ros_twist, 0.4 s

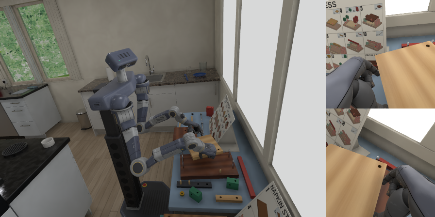R 541 -202 128, -9 34 -94, 97 26 0, 43, tips 6 8 124, 12 88 125, 6 44 73, -10 40 65, -21 39 59. L 479 -18 127, 17 -43 -89, -93 -38 1, 43, tips 5 -8 124, 12 -88 125, 6 -43 72, -10 -40 64, -21 -39 58. Base. Camera 502 -1082 887, -19 88 -43, 98 15 -13

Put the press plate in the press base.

right_twist: {linear: {x: 0.003, y: -0.139, z: -0.095}, angular: {x: 0.02, y: 0.01, z: -0.47}}
right_gripper: {position: 0.042}
right_thumb: {thumb_x: 0.000, thumb_y: 0.000, thumb_z: 0.000}
right_index: {index_x: 0.000, index_y: 0.000, index_z: 0.000}
right_middle: {middle_x: 0.000, middle_y: 0.000, middle_z: 0.000}
right_ring: {ring_x: 0.000, ring_y: 0.000, ring_z: 0.000}
right_little: {little_x: 0.000, little_y: 0.000, little_z: 0.000}
left_twist: {linear: {x: 0.079, y: -0.120, z: -0.094}, angular: {x: 0.00, y: 0.00, z: -0.47}}
left_gripper: {position: 0.042}
left_thumb: {thumb_x: 0.000, thumb_y: 0.000, thumb_z: 0.000}
left_index: {index_x: -0.002, index_y: 0.000, index_z: 0.000}
left_middle: {middle_x: 0.000, middle_y: 0.000, middle_z: 0.000}
left_ring: {ring_x: 0.000, ring_y: 0.000, ring_z: 0.000}
left_little: {little_x: 0.000, little_y: 0.000, little_z: 0.000}
cmd_vel: {linear: {x: 0.000, y: 0.000}, angular: {z: 0.000}}
